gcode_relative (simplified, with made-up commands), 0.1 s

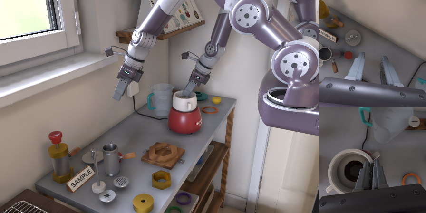R 461 -96 151, 51 -1 -86, 20 -97 13, 10. L 608 188 219, 43 14 -89, 31 -95 0, 36. Base. Camera 63 918 575, 42 -81 -41, -89 -46 -2

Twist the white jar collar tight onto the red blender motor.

T1 G91 G1 X-0.4 Y-0.2 Z-1.5 A0.0 B0.0 C0.0 S0.2
T2 G91 G1 X-0.4 Y-0.2 Z0.3
